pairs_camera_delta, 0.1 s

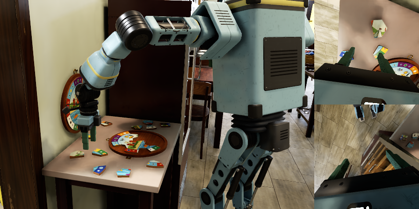R 335 -219 1549, -4 95 30, -85 13 -52, 110. L -267 150 1133, -4 96 29, 14 -28 95, 68. Base. Camera 569, 4 -95 -30

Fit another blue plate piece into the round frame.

L: position x=+0 y=+0 z=+0 | base forward=-4 left=-2 turn_left=+0.0
